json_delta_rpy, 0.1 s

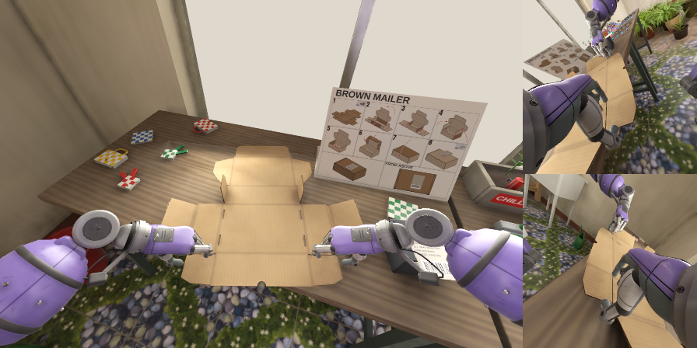R 374 -176 15, 4 21 -98, 18 96 21, 35, tips 15 12 112, 15 81 112, 6 43 74, -10 40 66. L 378 165 15, 4 -20 -98, -17 96 -21, 35, tips 15 -12 112, 15 -81 113, 6 -43 75, -10 -40 65. Base. Head -1 45. Camera 163 -1 531, 71 -1 -71, -1 -100 0

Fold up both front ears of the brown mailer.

{}
